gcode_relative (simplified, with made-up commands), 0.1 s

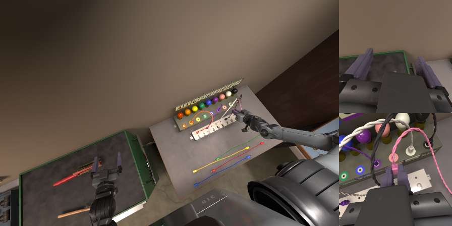R 317 -615 166, 71 -15 -69, -20 -98 0, 13. L 351 246 365, 91 -12 -40, -21 -96 -18, 94. Base. Head -25 68. Camera 211 -24 1003, 33 -16 -93, -42 -91 0

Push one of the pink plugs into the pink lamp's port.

T1 G91 G1 X14.5 Y-2.4 Z-10.0 A-0.4 B-2.4 C2.7 S0.0
